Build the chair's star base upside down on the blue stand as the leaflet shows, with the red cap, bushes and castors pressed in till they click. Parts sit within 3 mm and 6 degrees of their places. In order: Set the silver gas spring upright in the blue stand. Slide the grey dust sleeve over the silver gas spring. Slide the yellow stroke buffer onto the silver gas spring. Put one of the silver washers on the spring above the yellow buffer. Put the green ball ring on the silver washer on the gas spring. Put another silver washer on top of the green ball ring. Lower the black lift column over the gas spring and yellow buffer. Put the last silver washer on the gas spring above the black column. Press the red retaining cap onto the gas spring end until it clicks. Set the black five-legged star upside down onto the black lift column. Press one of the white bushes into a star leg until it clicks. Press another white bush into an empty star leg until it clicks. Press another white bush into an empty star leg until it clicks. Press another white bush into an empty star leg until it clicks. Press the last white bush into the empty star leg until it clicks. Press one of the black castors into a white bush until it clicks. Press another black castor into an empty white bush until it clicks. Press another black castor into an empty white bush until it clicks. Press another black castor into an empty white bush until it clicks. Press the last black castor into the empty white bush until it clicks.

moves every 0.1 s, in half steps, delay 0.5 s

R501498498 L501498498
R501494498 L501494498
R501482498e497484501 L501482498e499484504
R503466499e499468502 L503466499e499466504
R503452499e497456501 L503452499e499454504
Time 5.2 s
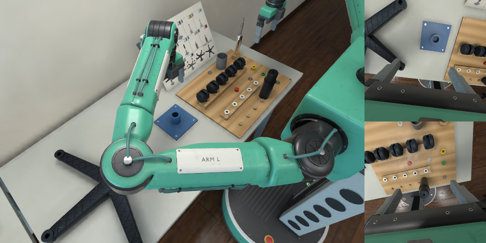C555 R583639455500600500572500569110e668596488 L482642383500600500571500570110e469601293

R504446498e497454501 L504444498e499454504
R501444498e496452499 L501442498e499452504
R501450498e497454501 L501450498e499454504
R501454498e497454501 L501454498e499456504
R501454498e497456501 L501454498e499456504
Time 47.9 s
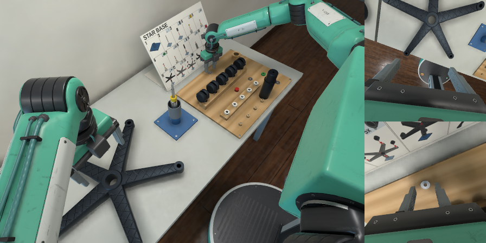C555 R533706478502600500584499555042e612609452 L448616302500600499553500585110e457574211

R501500498500500500460
R501500498500498500468
hold
R501500498500500500500
hold
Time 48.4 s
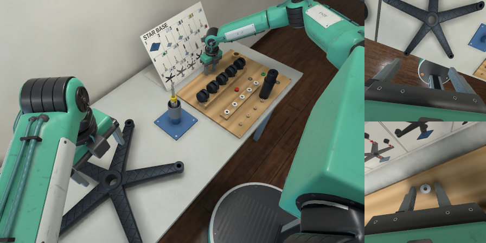C555 R533709478501600500584499555042e610611451 L448616302500600500553500585110e457574211

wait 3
R497476493500498500500
R493450486500494500500
R483428467502492501500
R472422448500488500500
R464424435500488500500
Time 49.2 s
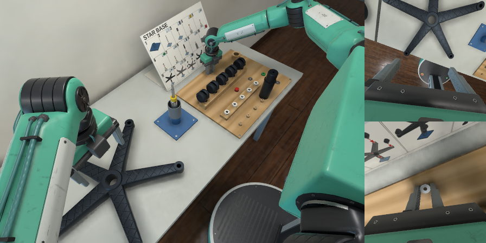C555 R533709478501600500584499555022e610611451 L448616302500600499553500585110e457574211

R460430430500488500500
R458436426500486500500e473478501
R458438426498486499500e464476500
R457440423498488499500e462478499
R456440422500488500500
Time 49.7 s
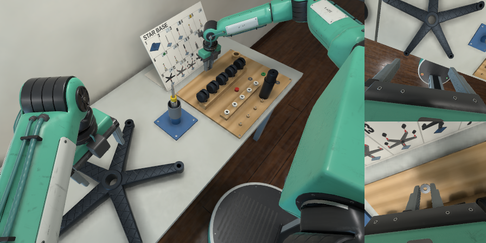C555 R528695470501600500579499561022e613606452 L449616302500600499553501585110e457574211

R457442423500486500500
R457440423500486500500
R457442423500488500500
R457440423499488502500
R457440423498486499500e441472487
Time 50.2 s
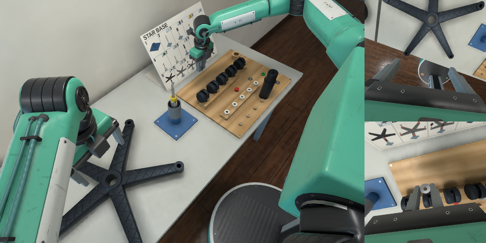C555 R516677449501600501571499570022e605599452 L448616302500600499553500585110e457574211

R456440425498486499500
R456442425500488500500
R456442422500488500500
R456444422500486500500
R457446421499486502500
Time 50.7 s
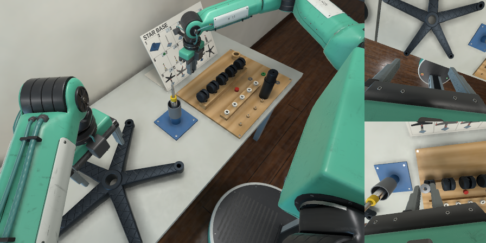C555 R504661429501600500562499579022e592593450 L448616302500600499553500585110e457574211

R460460427499488502500
R463472437499490502500
R477498458500494500500
R492516480e482500491
R501516496e491504496
